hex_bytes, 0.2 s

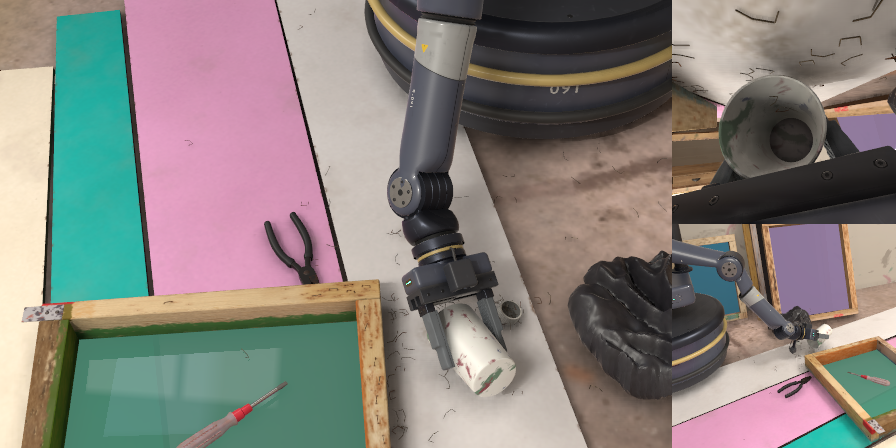R 101 1044 672, 25 45 -86, 90 22 38, 67. Camera 1116, -5 76 65, 100 7 0

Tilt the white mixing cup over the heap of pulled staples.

80080080080080080072C
